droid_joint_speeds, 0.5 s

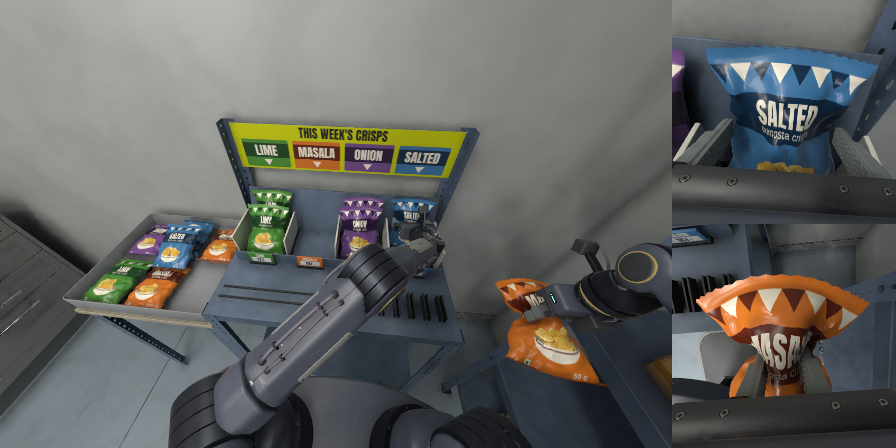R joints -23 -21 -39 114 -31 69 -9, 293 -400 1077, 17 1 -99, 0 -100 -1, 32. L joints -53 82 -24 55 -77 35 107, 675 -206 965, 91 0 -42, 0 -100 0, 110. Torso joints 525. Base. Camera 53 6 1542, 71 8 -70, 10 -99 0

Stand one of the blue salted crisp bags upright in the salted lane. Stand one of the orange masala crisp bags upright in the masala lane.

[0.00, 0.00, 0.00, 0.00, 0.00, 0.00, 0.00, 0.74, -0.14, -0.10, -0.04, 0.25, -0.03, 0.00, 0.15, 0.00, 0.000, 0.000, 0.000, 0.000]
